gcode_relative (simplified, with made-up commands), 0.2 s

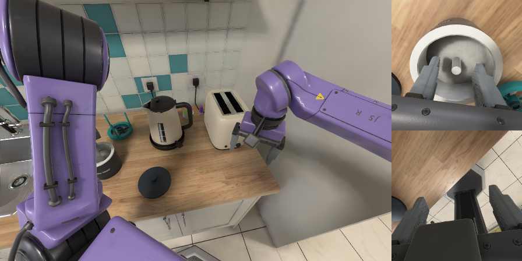R 423 2 1134, 0 0 -100, 0 -100 0, 94. L 258 536 1008, 0 0 -100, 46 89 0, 50. Base. Camera 123 36 1482, 63 31 -71, 44 -90 0

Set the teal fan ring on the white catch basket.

T2 G91 G1 X13.2 Y7.7 Z39.3
